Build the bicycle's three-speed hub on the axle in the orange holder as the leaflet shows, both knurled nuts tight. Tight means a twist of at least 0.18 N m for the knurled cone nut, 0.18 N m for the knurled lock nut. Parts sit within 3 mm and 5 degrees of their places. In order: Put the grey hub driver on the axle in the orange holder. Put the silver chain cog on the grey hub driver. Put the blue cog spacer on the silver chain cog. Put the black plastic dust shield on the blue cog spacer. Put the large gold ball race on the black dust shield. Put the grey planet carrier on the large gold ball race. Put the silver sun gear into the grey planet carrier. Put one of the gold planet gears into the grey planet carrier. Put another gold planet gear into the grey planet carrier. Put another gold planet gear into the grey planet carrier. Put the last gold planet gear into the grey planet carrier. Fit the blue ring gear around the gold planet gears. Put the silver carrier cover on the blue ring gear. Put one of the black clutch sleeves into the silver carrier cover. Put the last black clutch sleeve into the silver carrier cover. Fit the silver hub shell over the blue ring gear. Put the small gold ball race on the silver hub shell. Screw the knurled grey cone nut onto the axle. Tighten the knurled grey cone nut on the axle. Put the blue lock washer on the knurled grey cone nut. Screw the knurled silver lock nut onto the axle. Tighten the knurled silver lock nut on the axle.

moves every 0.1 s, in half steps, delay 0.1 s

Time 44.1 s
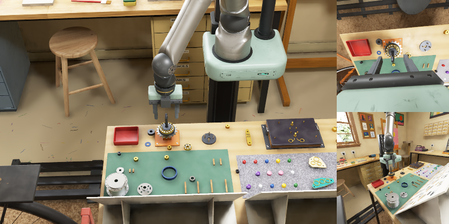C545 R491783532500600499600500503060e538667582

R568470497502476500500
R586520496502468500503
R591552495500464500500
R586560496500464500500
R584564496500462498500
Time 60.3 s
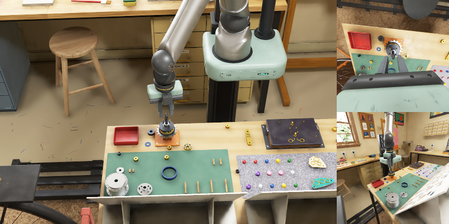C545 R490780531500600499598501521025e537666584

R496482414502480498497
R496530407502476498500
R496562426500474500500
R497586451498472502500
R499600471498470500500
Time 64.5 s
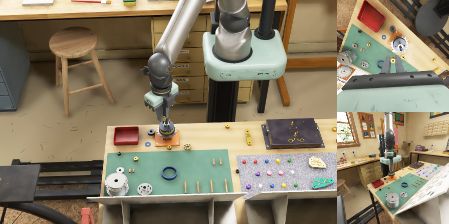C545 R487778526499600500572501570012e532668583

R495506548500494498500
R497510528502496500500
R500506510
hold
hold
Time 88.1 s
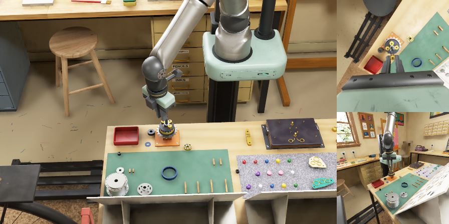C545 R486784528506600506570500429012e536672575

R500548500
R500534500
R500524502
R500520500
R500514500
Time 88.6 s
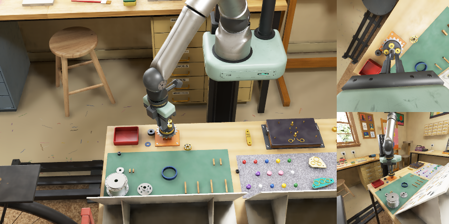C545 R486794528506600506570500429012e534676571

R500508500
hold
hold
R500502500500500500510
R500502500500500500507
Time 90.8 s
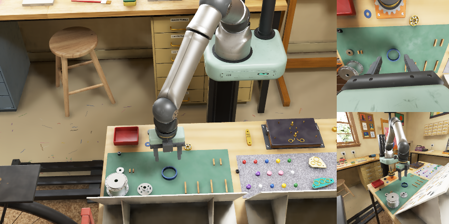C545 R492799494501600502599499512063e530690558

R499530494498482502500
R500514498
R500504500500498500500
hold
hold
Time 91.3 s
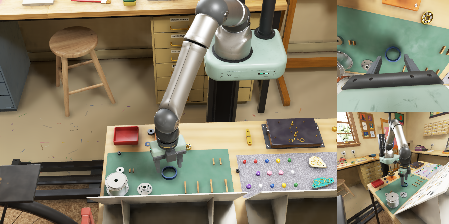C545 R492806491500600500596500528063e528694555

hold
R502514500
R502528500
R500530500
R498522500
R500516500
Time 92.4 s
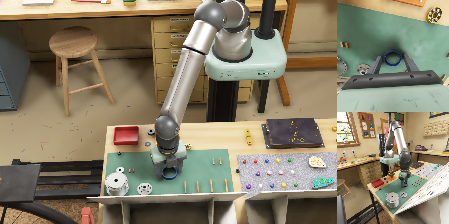C545 R492813491500600500596500528063e527698553

hold
hold
hold
R500500500500500500493
R500500500500500500504
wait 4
R500482502
R501462504
R501438518500494500500
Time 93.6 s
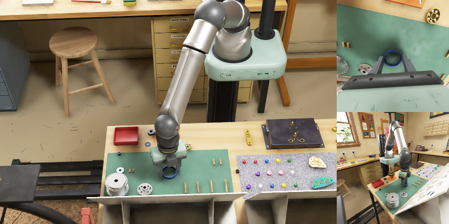C545 R492810491500600500596500528052e527697553

R499422536500486500500
R497420558500478500500
R497428571500474500500
R496434575502472498500
R495434577502470498500
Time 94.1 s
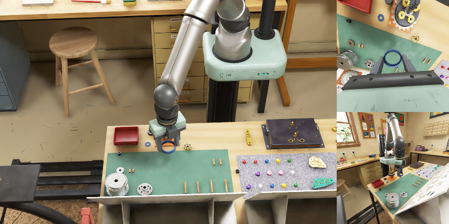C545 R491790505500600499589501545052e529681567

R497438581502466500500
R496448583500464500500
R498472575500472498500
R496492564502482498500
R498504544502488500500
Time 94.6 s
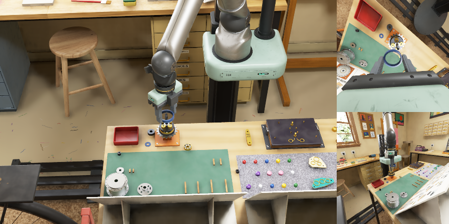C545 R490778527500600500573500568052e531667587

R499506528500492500500
R500504512
hold
hold
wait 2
R500522500
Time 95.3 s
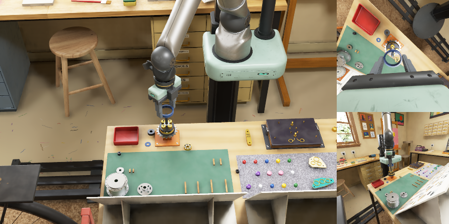C545 R490779532500600500569500572052e531665590

R500544500
R498558500
R500562500
R500550500
R500532500500500502500
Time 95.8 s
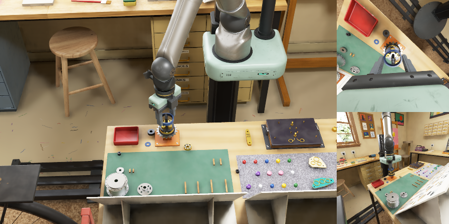C545 R490790532501600500569499572052e527669585

R500518502
R500510500
R500504500
hold
hold
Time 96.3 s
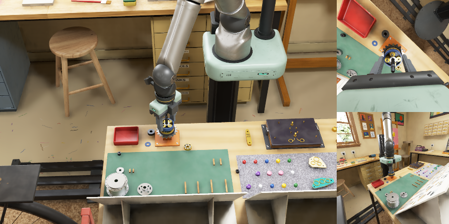C545 R490796532500600500569500572052e526671582

R500502500500500500510
R500502500500500500509
hold
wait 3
R500480500
R500454500
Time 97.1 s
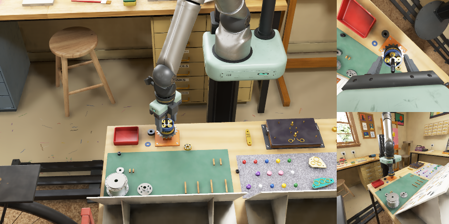C545 R490796532500600500569500572061e526671582

R500426498
R496410489
R487428461500496500500e516494503
R477460430500492500500
R472502411502490498500
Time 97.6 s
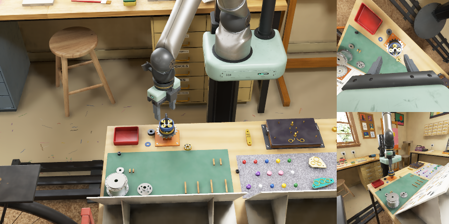C545 R489777528499600500569501573061e531666588

R469530406500488498500
R470544404500488500500
R469548406500488502500
R469548406498488502500
R469548406498488500500
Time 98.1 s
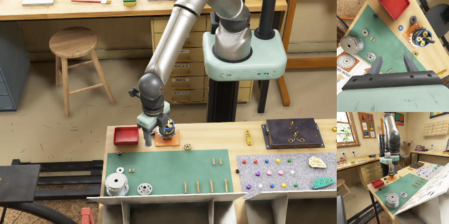C545 R480784503500600501560499580061e522682570

R469550406498488500500
R471552409498488502500
R477556428498490502500
R485558452498492500500
R490548476500494500500
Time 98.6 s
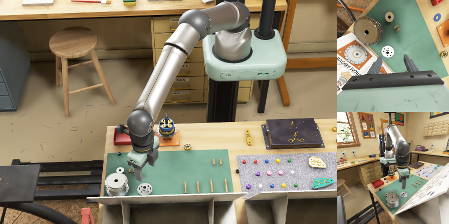C545 R473798479500600500551500586061e514708553

R496532491500496502500
R499514496
hold
R500500500
hold
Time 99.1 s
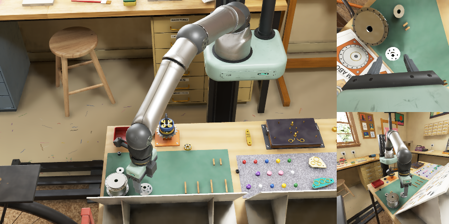C545 R472805475500600500548500588061e512716550

hold
hold
R500516500
R500534500
R500536500
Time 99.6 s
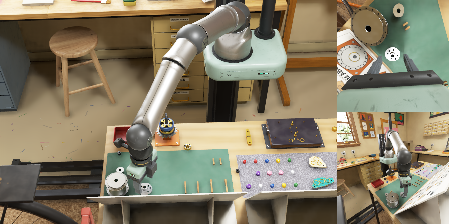C545 R472808475500600500548500588061e512717550

R500528500
R500518500
R500510500
R500504500
hold
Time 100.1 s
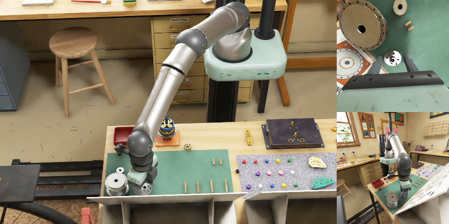C545 R472813475500600500548500588061e512720549

R500500500500500500483
R500500500
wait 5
R500500500500500500494
hold
hold
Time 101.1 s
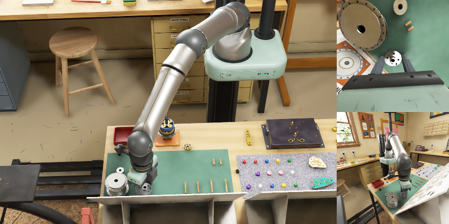C545 R472813475500600500548500588049e512720549

R500482500
R500460500
R500430500
R500408500
R500396500
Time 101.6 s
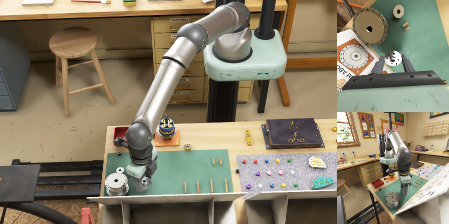C545 R472802475500600500548500588049e512716550

R502396502
R505402515
R510412532
R521444561
R528476587
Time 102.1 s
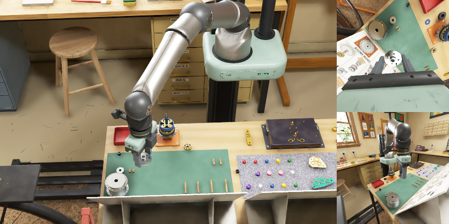C545 R473778479500600500548500588049e515701557

R532490598
R532492600
R534494598
R532496600
R532502598
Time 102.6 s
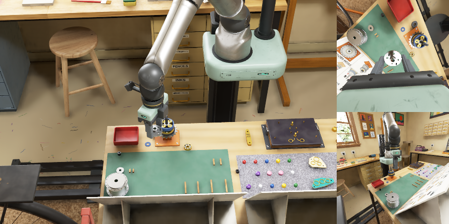C545 R481774505499600500548501588049e523676576

R531508594
R527516583
R522524565
R512522541
R508514524
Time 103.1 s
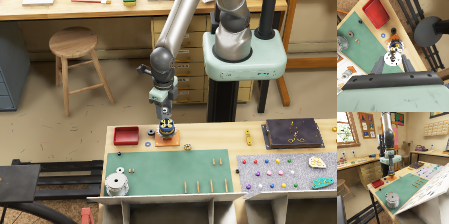C545 R489778530500600500548500588049e529665590

R504506511500502500500
hold
hold
hold
hold
R500512500
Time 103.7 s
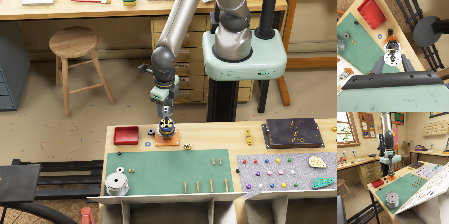C545 R490779532500600500549500587049e530665591

R500524500500498500500
R498530500
R500530500
R500532500
R500532500
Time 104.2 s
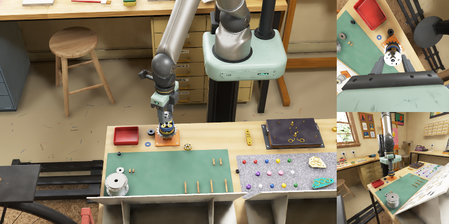C545 R490786532500600500548500588049e527667588

R500530500
R500526500
R500520500
R498512500
R498504500
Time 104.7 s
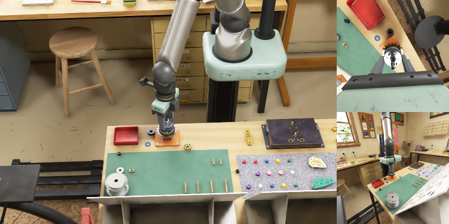C545 R490793532500600500548500588049e525670585

hold
hold
R500502500500500500510
R500502500500500500509
hold
hold
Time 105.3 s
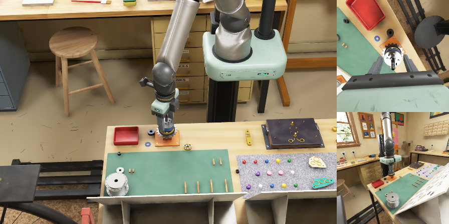C545 R490794532500600500548500588058e525670584

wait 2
R500478500e515492505
R500454500e523482517
R496426499
R485414493
R455442481500494500500
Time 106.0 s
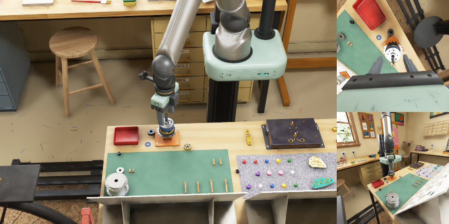C545 R489784532500600500548500588058e529666588

R425484469502486500464
R409524464502482498500
R411548464500480500500
R413558467498480500500
R415560467498482500500
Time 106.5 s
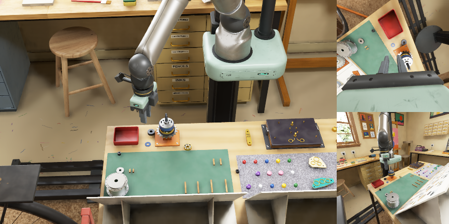C545 R470781524500600501537499593022e518674583

R417562466500482502500
R421564466500482502500
R438566474498484500500
R456564483498486500500
R479550492498490502500
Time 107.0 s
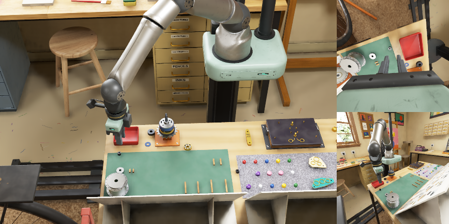C545 R449798515501600501520499598022e501694573

R493532497500494502500
R498516500
R500506500
hold
hold
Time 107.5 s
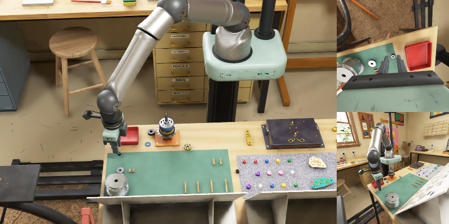C545 R446806514500600500515500599022e497700571

hold
R500514500
R500526500
R500528498
R500520500
